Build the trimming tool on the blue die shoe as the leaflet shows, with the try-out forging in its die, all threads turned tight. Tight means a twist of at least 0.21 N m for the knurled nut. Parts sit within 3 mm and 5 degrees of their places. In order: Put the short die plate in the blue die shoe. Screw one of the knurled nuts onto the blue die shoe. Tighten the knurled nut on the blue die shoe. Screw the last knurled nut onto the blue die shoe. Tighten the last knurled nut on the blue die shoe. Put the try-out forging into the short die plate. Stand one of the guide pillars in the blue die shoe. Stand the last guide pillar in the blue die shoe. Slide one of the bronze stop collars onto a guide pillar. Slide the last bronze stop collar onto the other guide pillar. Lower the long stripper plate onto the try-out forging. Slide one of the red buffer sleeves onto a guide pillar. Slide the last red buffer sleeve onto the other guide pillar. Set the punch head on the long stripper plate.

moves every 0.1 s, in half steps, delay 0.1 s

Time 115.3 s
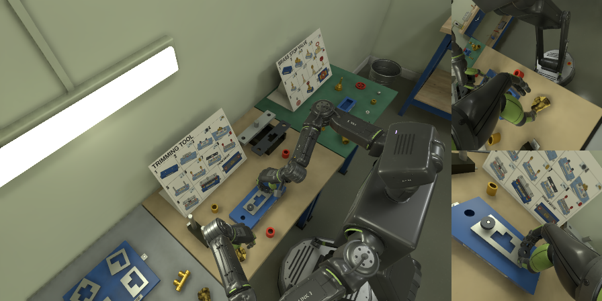C552 R528769402499600498431501572021t516526625i525561625m506563625r490543556l478542551e583711449 L500763336487599495409486462043t515482624i524425625m506424625r490460566l479461559e512702267

R505496509504596498500e446454429 Le500494500
R505496509504552498500e472470461
Re490490485
R505496509502504499500
hold
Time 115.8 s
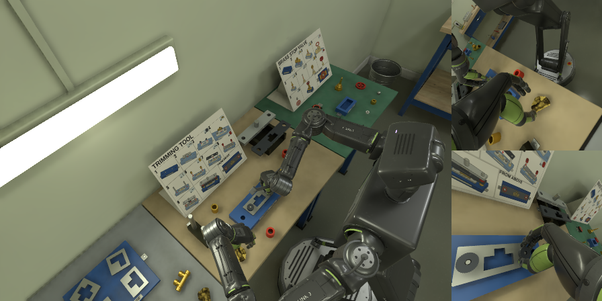C552 R528769403499600499478501598021t516525625i524561625m505562625r490543556l478542551e576705440 L499763336487599495409486462043t515482624i524425625m506424625r490460566l479461559e512701267

hold
R504496503502498499500t501517495i498494498m500496498
R505494497502494499500t500503500i500499500m500499500
R505494497502490499500t500498500i500501500m500501500
R506494499499482498500t500496500i500503500m500503500
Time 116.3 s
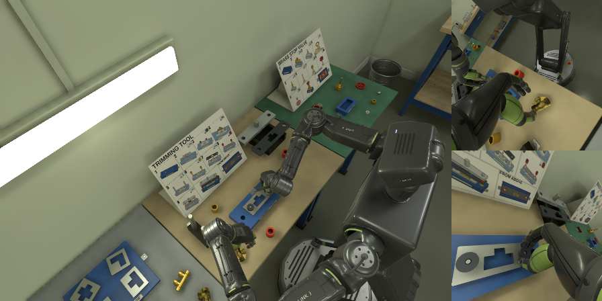C552 R528769402499600500477500597022t516525625i524562625m505563625r490543556l478542551e576705440 L500763337487599494409486462043t515482624i524425625m506424625r490460566l479461559e512702267

R504496500499448498500t500493499i500509499m500508499r500499501l500499501
R502498499500412500500t499494499i500510499m501508500r500499502l500500503e536470549
R501500502498396501500t499498500i500507500r500500505l500499504 Le500500500
R501498502498392501500t499502500r500499504l501497504e564472568
R503502501499392498500r500499507l501498505
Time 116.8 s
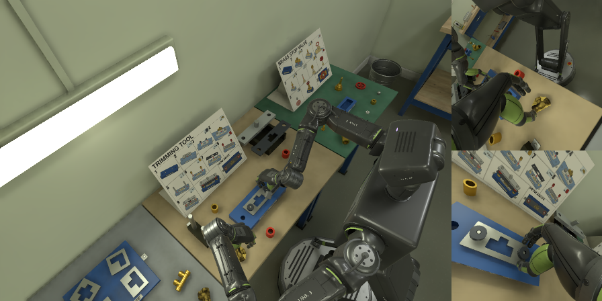C552 R528768402499600500428499569039t515518624i525572625m506572625r490542558l478541553e583700450 L500763337487599495409486462043t515482624i524425625m506424625r490460566l479461559e512701267

R502496499498392501500i499499500l500500503e566478555
R504498498498396501500t500501500r500499504l500500503
R504498500497402499500r500500502e540466524
R503500501497418499500e518458504
R501496502496438502500l501500501
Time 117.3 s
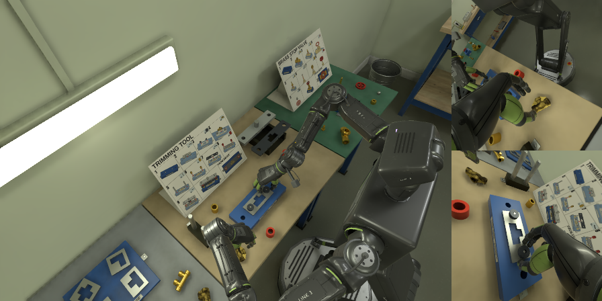C552 R528769402500600501404500471036t515521624i524572625m506572625r490540566l478539559e599690462 L500763337487599494409486462043t515482624i524425625m506424625r490460566l479461559e512701267

R500496500496448502500
R500496500498452501500e503512505
R502496499498450501500e507558517
R504498500498442501500e509596520
R505500502498436501500e500602509
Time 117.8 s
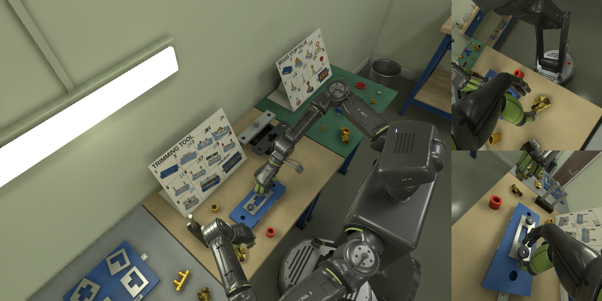C552 R528769402499600500426499433036t515521624i523572625m506572625r490541566l479539560e600693463 L500763336487599495409486462043t515482624i524425625m506424625r490460566l479461559e512701267

R504498500498434501500e493596495
R504498498500420500500e471580475
R504496500501402502500
R504500500498392501500
R504496500498392501500
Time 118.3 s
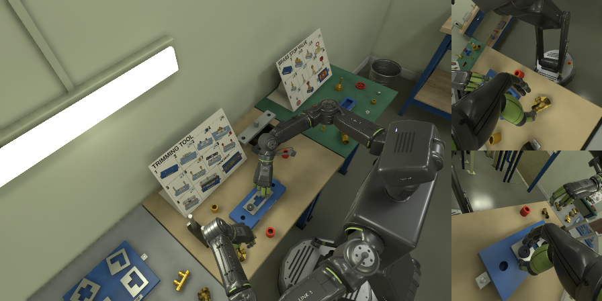C552 R528769403499600500488500401036t515521624i523572625m506572625r490541566l479539560e595715460 L500763336487599494409486462043t515482624i524425625m506424625r490460566l479461559e512701267

R504498500500392500500e423486421
R505498502501392502500
R504496503501392502500e436476414
R504498503503390501500
R502496504504390503500
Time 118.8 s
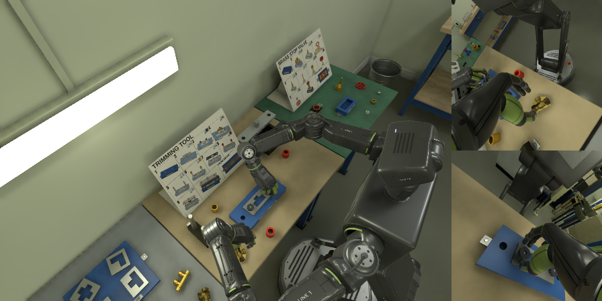C552 R529769402500600497578499437036t515521624i523572625m506572625r490541566l479539560e577714440 L500763336487599494409486462043t515482624i524425625m506424625r490460566l479461559e512701267

R503496505504398503500
R503496505503432501500
R502498504504474500500
R502498504
hold
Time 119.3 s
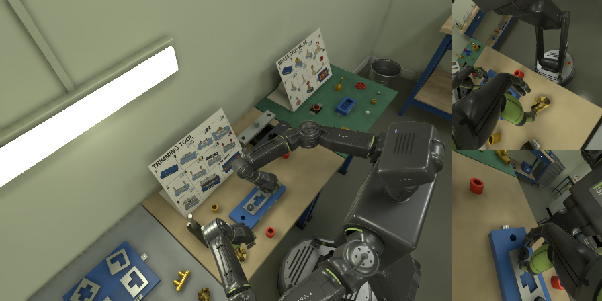C552 R529769403500600499600500504036t515521624i523572625m506572625r490541566l479539560e570712429 L500763336487599495409486462043t515482624i524425625m506424625r490460566l479461559e512701267

R503498501501500502500t500505500i500496500m500496500
R500498500501502502500
R498498501501506502500t500505500i500496500m500496500
R498498501500506500500t500499500i500496500m500496500
R503498501500506500500i500496500m500496500
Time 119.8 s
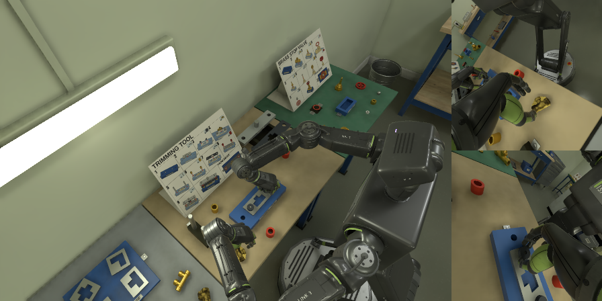C552 R528769403500600500600500502029t515525624i523568625m506569625r490541566l479539560e570711428 L500763336487599495409486462043t515482624i524425625m506424625r490460566l479461559e512701267

R504498500500506500500i500496500m500501500
R503498501500512500500i500496500m500501500
R502498499501548502500i500498500e506502515
R504500498501590502500t501510498i499497499m500495499r500500499l500500499
R504500498500610500500t502519495i498492497m500490497r500500497l500500497
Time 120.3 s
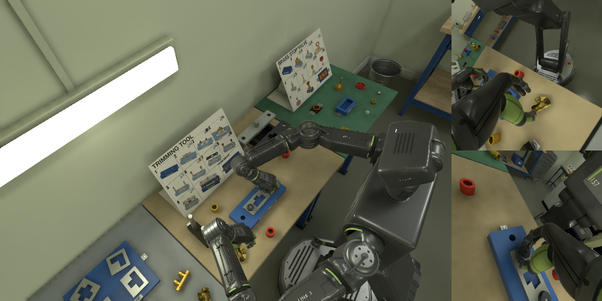C552 R528769403500600500599500483029t515523624i524565626m506568625r490541566l479539560e571712430 L500763336487599495409486462043t515482624i524425625m506424625r490460566l479461559e512702267

R504500498500612500500t502526492i498488496m500487495l501500497e551516577
R504500498500614500500t502522493r500500497
R501500497500614500500t501522493i498488496m499488495r500500497l501501498e573508585
R501500497500616500500m499488496l501500498
R500500500501614502500r500500497l500500498e574492569
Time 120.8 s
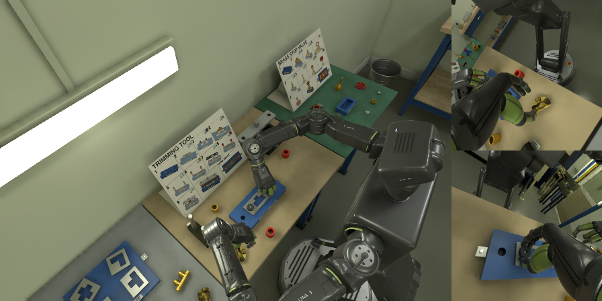C552 R529769403500600500534500406021t516528624i524563625m506566624r490540562l479539556e585716451 L500763337487599495409486462043t515482624i524425625m506424625r490460566l479461559e512702267

R498500501501604502500r500500497l500500498
R498500501501592502500e549460540
R496502502501584502500t501523492r500501497l500501498
R497502504501572502500e521448514
R497500504501562502500
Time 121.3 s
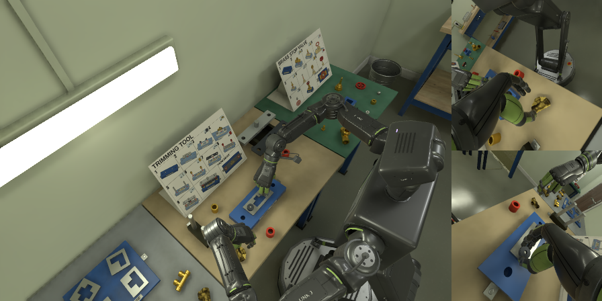C552 R529769402500600500445500417021t516527624i524563625m506564625r490540558l479540553e601708465 L500763336487599494409486462043t515482624i524425625m506424625r490460566l479461559e512702267

R497502506503558501500t500523492m500490496r500501499l500501499e498452496
R497502506503558501500
R498502505503562501500
R499502507503564501500t500524492i498490497r499501499
R498500508503566501500
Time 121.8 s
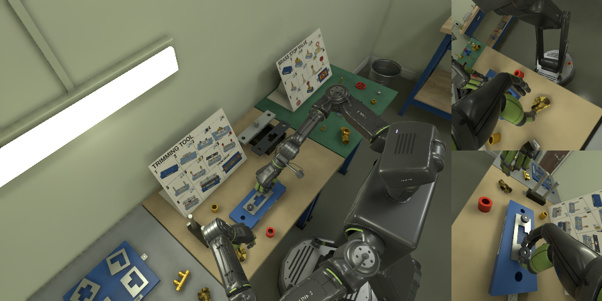C552 R528769402500600499409499459021t516527624i524562625m506565625r490542557l478541551e602699465 L500763336487599495409486462043t515482624i524425625m506424625r490460566l479461559e512702267

R498500508504582500500e462516475
R499500507504602500500
R499500507504612500500e429520443
R501500506504614500500
R503498505504616500500e424524423
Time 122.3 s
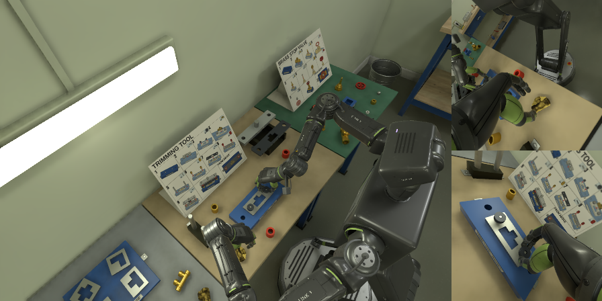C552 R528769402499600498413500549021t516527624i523562625m506565625r490542556l478541551e587706454 L500764336487599494409486462043t515482624i524425625m506424625r490460566l479461559e512702267

R505498504504616498500e431510419
R506498503504614498500e440496419 Le500496500
R506498503504612498500e450504425
R508498502504580498500 Le500502500
R509496500502534499500
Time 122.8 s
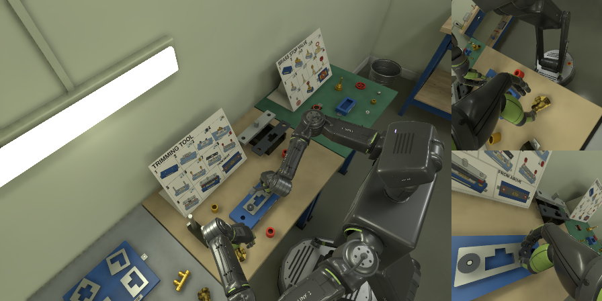C552 R528769402499600500499500600021t516528624i524563625m506565625r490542556l478541551e573708436 L499764336487599494409486462043t515482624i524425625m506424625r490460566l479461559e512702267

hold
hold
R504498500500500500500
Rt499523492
hold
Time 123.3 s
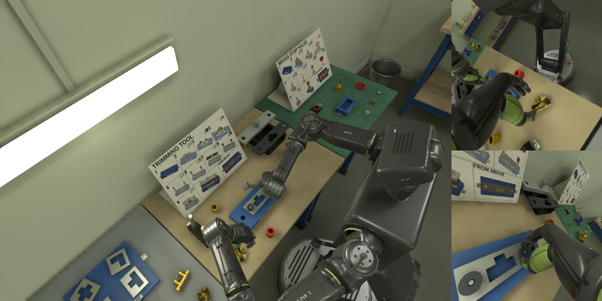C552 R528769402499600500507500600021t516528624i524563625m506565625r490542556l478541551e573708435 L500763336487599494409486462043t515482624i524425625m506424625r490460566l479461559e512701267

hold
hold
R503498501500500500500
hold
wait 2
R503498501500500500500
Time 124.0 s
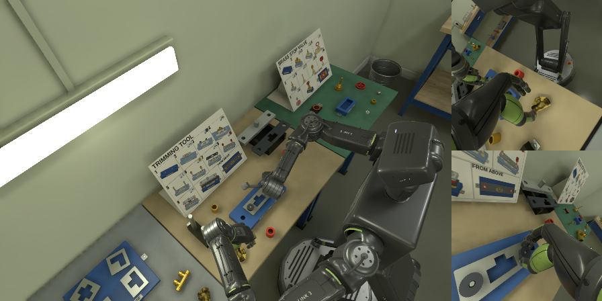C552 R528769402499600500508500600021t515528624i523563625m506565625r490542556l478541551e573708435 L500763336487599495409486462043t515482624i524425625m506424625r490460566l479461559e512701267

hold
hold
hold
R505498502500492500500t500516495i499493498m500492497
R507498501499488498500t500505499i500498499m500497499
R507498501499486498500t500499500i500501500m500501500
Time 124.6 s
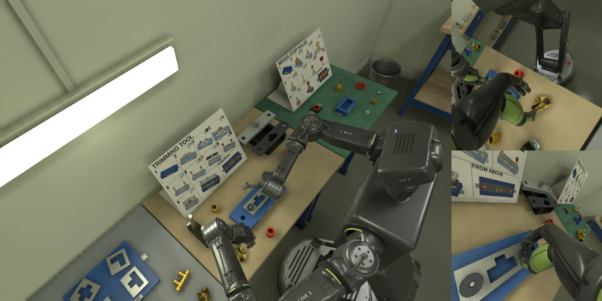C552 R528769402499600500507500600021t515528624i523563625m506565625r490542556l478541551e573708435 L500763336487599495409486462043t515482624i524425625m506424625r490460566l479461559e512701267

R505498502500480500500t499497500i500503500m500504500
R504498503498444501500t498495500i499506500m500506500r500500501e520504533 Le500500500
R502498504498406501500t498495500i499508500m500506500r500498503l500499504
R502498504498388501500i500506500r500498506l500499503
R501500502500384500500t500499500m500501500r500499504l501497504e556470570
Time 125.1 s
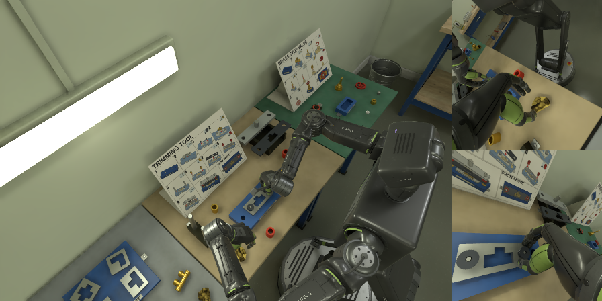C552 R528769402499600500466500594033t515522624i523569625m506571625r490542557l478541552e577707442 L500763336487599495409486462043t515482624i524425625m506424625r490460566l479461559e512701267

R500500500498384501500l501499504
R501498497498386501500r500500502l501499504e570476567
R502496499498390501500
R502496499498392501500r500500502
R503498501496410502500r500500502l500500501e541476526
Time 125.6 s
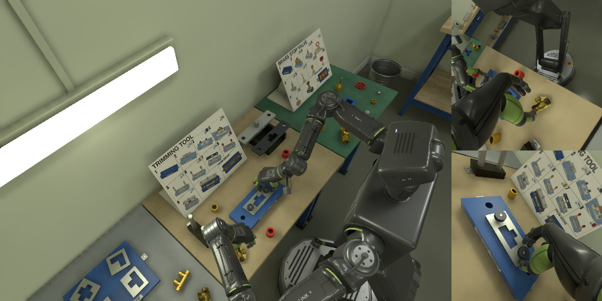C552 R528769402500600500400500506036t515521624i524573625m506572625r490540563l479539558e597699462 L500763336487599495409486462043t515482624i524425625m506424625r490460566l479461559e512702267

R503496501496428502500r500500502
R502496499498440501500r500500502
R502496499498444501500
R501498502498444501500
R501496502498446501500e501538506
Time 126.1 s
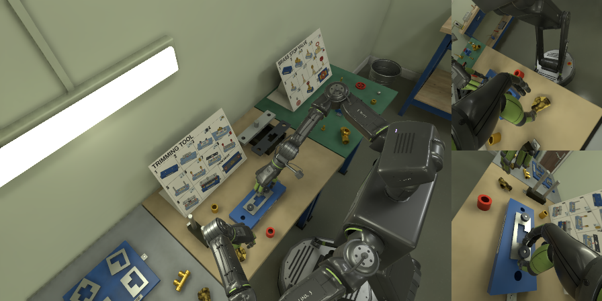C552 R528769402500600500414500449036t515521624i524573625m506572625r490540565l478539559e601694464 L500763336487599495409486462043t515482624i524425625m506424625r490460566l479461559e512702267

R504498500498446501500e503568510
R506498499498444501500e500576504
R504498498498432501500e488594491
R504498498500414500500e469596471
R504498500500400500500
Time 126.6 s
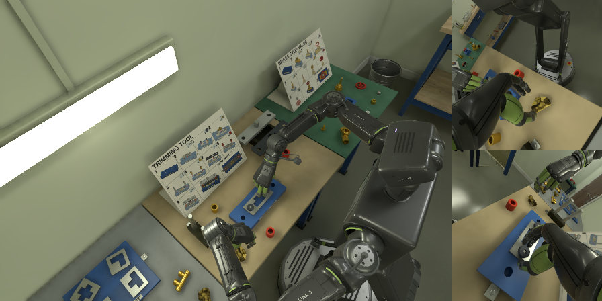C552 R528769402500600499453499412036t515521624i524573625m506572625r490541566l478539559e600710464 L500764337487599494409486462043t515482624i524425625m506424625r490460566l479461559e512702267

R504498500498390501500
R503496501499386503500
R503496501501384502500e419480417
R501496502501384502500
R502496504501386502500e430476408
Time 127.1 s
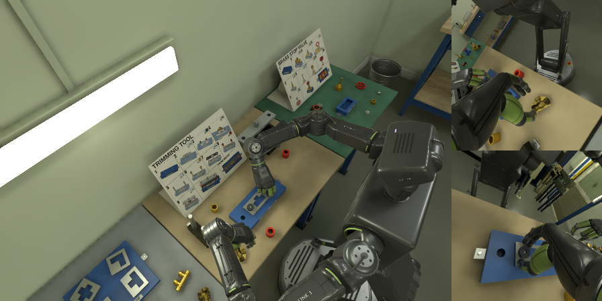C552 R529769402499600499550499413036t515521624i524573625m506572625r490541566l478539559e583718448 L499763336487599494409486462043t515482624i524425625m506424625r490460566l479461559e512702267

R502498504503386501500
R501496506504386503500e457476425
R501496506503402501500
R500496504504446500500
hold
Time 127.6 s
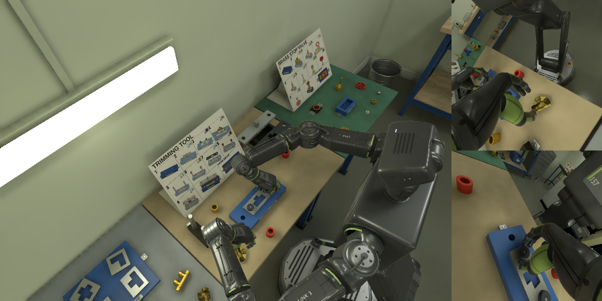C552 R528769403500600498600500502036t515521624i524573625m506572625r490541566l478539559e570712428 L500763336487599495409486462043t515482624i524425625m506424625r490460566l479461559e512701267

hold
hold
R503498501501504502500t500504500i500496500m500495500
R504498500501506502500
R504498500500506500500t500504500i500496500m500495500
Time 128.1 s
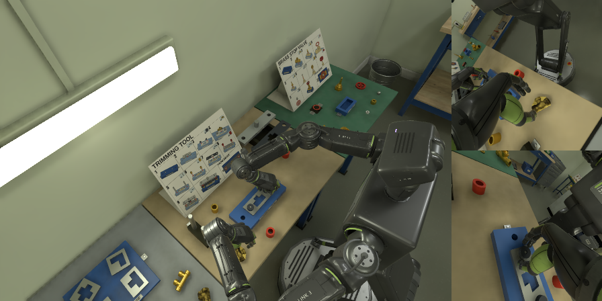C552 R528769403500600500600500503035t515522624i524572625m506571625r490541566l478539559e570711428 L500763337487599494409486462043t515482624i524425625m506424625r490460566l479461559e512701267

R503498501500506500500t500503500i500496500m500495500
R503498501500508500500t500503500i500496500m500495500
R503498501500516500500t500503500i500496500m500500499
R504498498501552502500t500499500i500496500m500501499e511502521
R504500498501590502500t500501500i500501500m500498499
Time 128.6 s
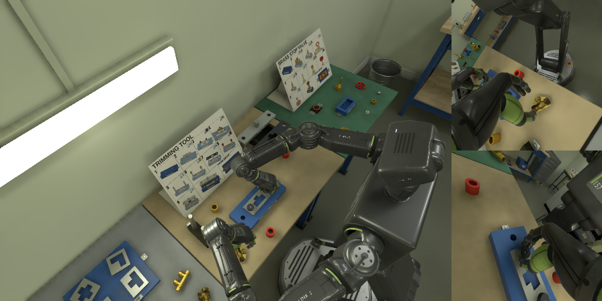C552 R528769403500600500600500494025t515526624i524565625m506567626r490541566l478539559e570712429 L500763336487599495409486462043t515482624i524425625m506424625r490460566l479461559e512701267

R504500500500608500500t501510498i499496499m500492499r500500499l501500499e535514565
R504500500500614500500t502520494i498491497m499488496r500500497l501500497
R504498500500616500500t503525492i498487496m499486495
R504498500500614500500r500500497e571508585
R502498499500614500500t503524492r500500497l501501497
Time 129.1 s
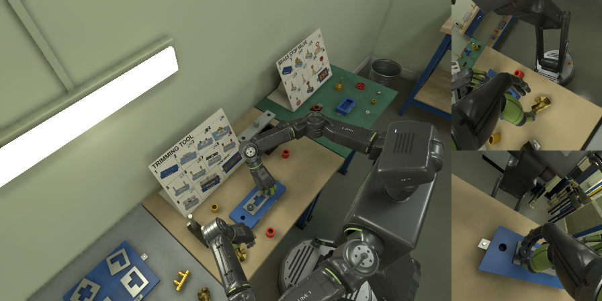C552 R528769403500600500542500409022t515528624i524564625m506565625r490540563l479539557e586716452 L500763337487599495409486462043t515482624i524425625m506424625r490460566l479461559e512702267

R502498499501614502500e580488573
R502500499499602503500r500500497
R500500500499592503500t501522493i498490497m500489496r500501497l500500498e551458541
R500498500500582500500t502525491i498488496m500488495l500500498
R500500500500572500500t501523492i498489497m500489496r500501497
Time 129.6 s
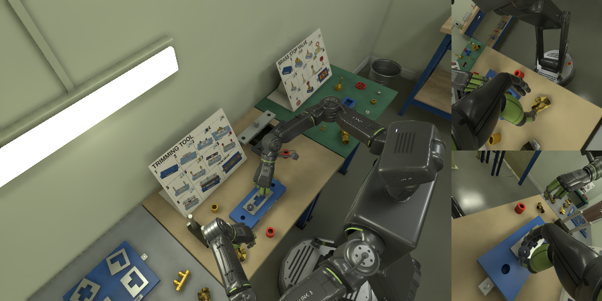C552 R528769402499600500457500410021t515528624i524564625m506564625r490541559l479540554e600711464 L500763337487599495409486462043t515482624i524425625m506424625r490460566l479461559e512701267

R499500503500564500500t501521493i499491497m500490496l500501498e510452506
R501500502500562500500r500501498e503472501
R501500502502564499500t501524492i498489497m500489496e505524504
R499500503502572499500t501525491r499502499l500501500
R499500503501580502500l500501500e486538491 Le500502500
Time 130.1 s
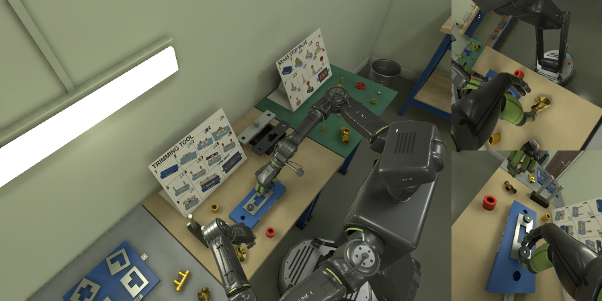C552 R528769402500600499409500458021t515527624i524564625m506564625r490542556l478541551e603706466 L500764336487599495409486462043t515482624i524425625m506424625r490460566l479461559e512702267

R499500503503590501500
R499498503502604499500
R499498503502612499500e429520445
R500498504504616500500
R502498504504616500500e424524423
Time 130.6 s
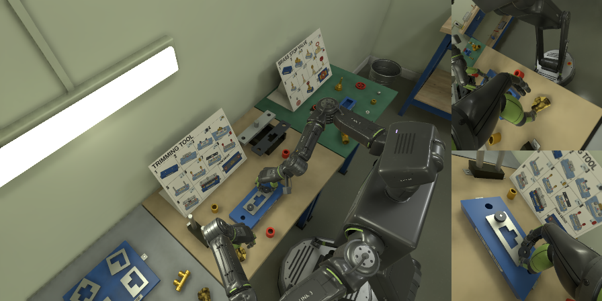C552 R528769402499600498407500537022t514527624i524563625m506564625r489543556l478542551e593712459 L500763336487599495409486462043t515482624i524425625m506424625r490460566l479461559e512702267

R504498503504616498500e425494415
R504496503503616496500e433462418
R505496502504616498500e443476419
R504496500504584498500
R506496499501540497500
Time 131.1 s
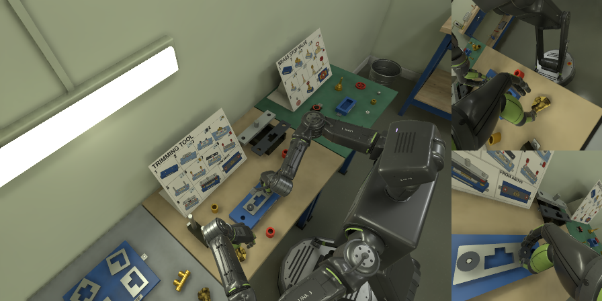C552 R528769402498600500496500600021t513527624i524563625m506564625r489543556l478542551e574711436 L499764336487599494409486462043t515482624i524425625m506424625r490460566l479461559e512702267

Rt505526492m499487495
Rt504521493i499492497m499489495
Rt503517495i499494498m500491496
R504496500500498500500t501508498i499497499m500496498
R504496503500496500500t499500500i500499500m501500500
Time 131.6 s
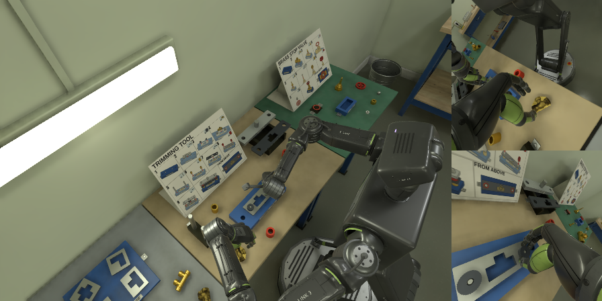C552 R528769402499600500506500600022t515528624i524564625m506564625r489543556l478542551e574712436 L500763337487599494409486462043t515482624i524425625m506424625r490460566l479461559e512702267

R504496503500494500500t498497500i500501500m500502500
R504496503500490500500t498496500i500504500m500504500
R503498501500462500500t499494500i499508500m500508500r500498502l500499502e509474518
R501500502498420501500t501495500m500506500r500499504l501498503 Le500498500
R499498503498394501500t501498500i500504500r500498507l501498506e539456561
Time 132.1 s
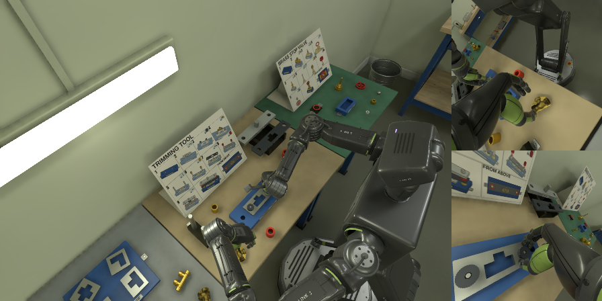C552 R528769402500600500491500600031t513523624i524569625m506569626r490543556l478542551e575709438 L500763336487599494409486462043t515482624i524425625m506424625r490460566l479461559e512701267

R504502503500386500500l500500504
R503494501498386501500r500500504l500500503e561464572
R502498499498386501500t501501500r500500502l500500502 Le497496504
R500500500498388501500r500500502
R503502501497394499500e567486553
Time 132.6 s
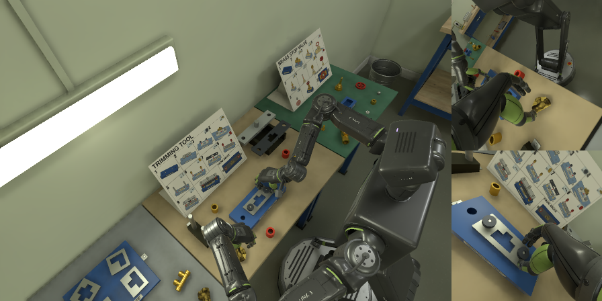C552 R528769403500600500406500533037t515521624i524573625m506573626r490541564l478540558e593700459 L500763337487599495409486462043t515482624i524425625m506424625r490460566l479461559e512702267

R503496501496404502500r500500502l501500501
R502496499496426502500e530474518
R502496499498438501500r500499501
R503498501497444499500l500499501
R503500501497448499500
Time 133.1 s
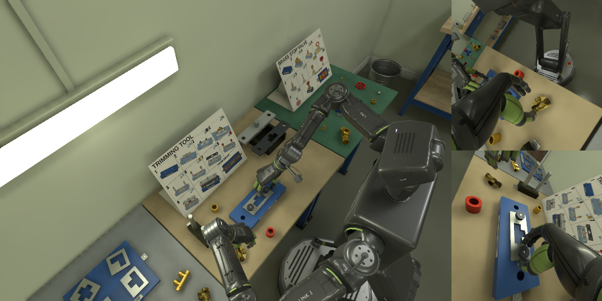C552 R528769402499600500407500463037t515521624i524573625m506573626r490541566l479540559e600694463 L500763336487599495409486462043t515482624i524425625m506424625r490460566l479461559e512702267

R501498502498448501500e503518505
R502498499499448503500e508562514
R504498500498446501500
R506498499500444500500e496576502 Le497500504
R504496498500430500500e487594489
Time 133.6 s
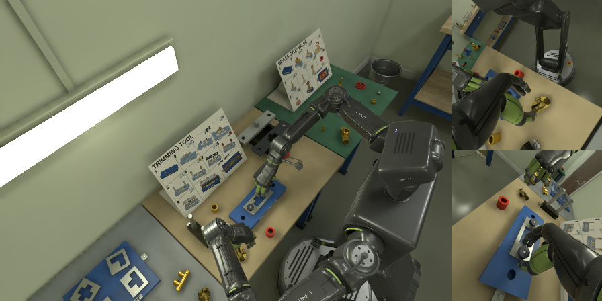C552 R528769402499600499435499424037t515521624i524573625m506573626r490540566l478539560e601701465 L500763337487599495409486462043t515482624i524425625m506424625r490460566l479461559e512702267

R504498500500412500500e468592470
R504498500498400501500
R503498501498390501500
R503498501498386501500
R503498501501384502500e418480415
